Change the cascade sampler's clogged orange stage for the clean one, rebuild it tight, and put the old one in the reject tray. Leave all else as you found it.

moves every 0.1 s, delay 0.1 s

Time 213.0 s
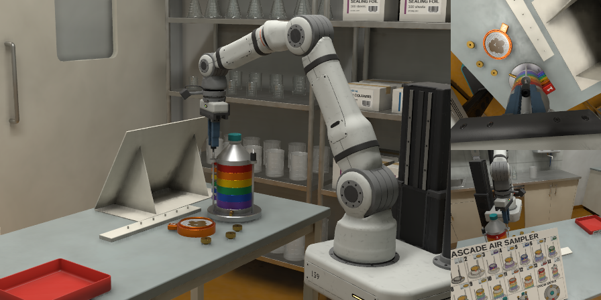C512 R493601745500600500463500593015e552517678

R500506500
R500505500
R500505500
R500506500
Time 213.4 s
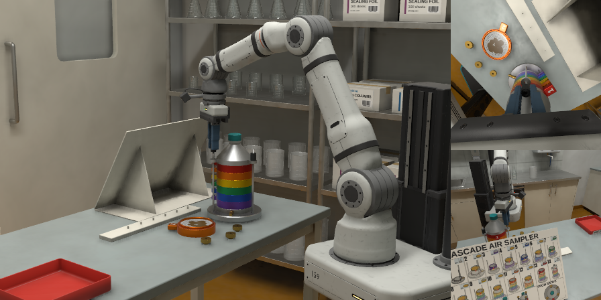C512 R493603745500600500463500593015e551518678

R500506500
R500506500
R500506500
R500505500
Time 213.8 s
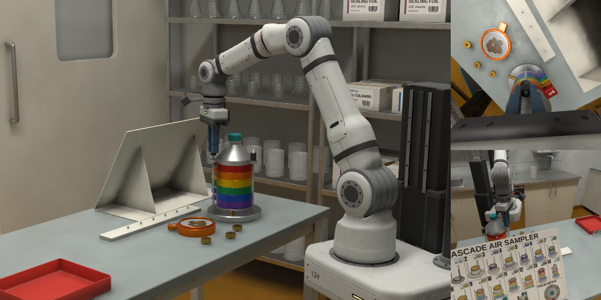C512 R493606745500600500463500593015e551518679

R500505500
R500505500
R500504500
R500502500
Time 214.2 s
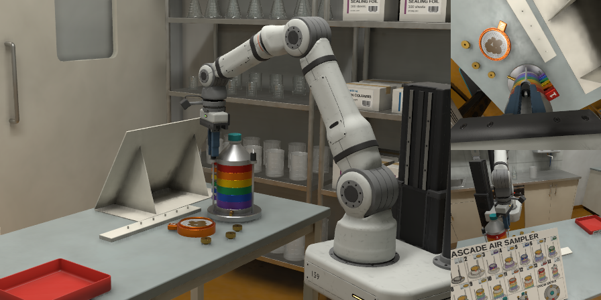C512 R493608745500600500463500593015e551518679

hold
hold
R500501500500500500515
hold
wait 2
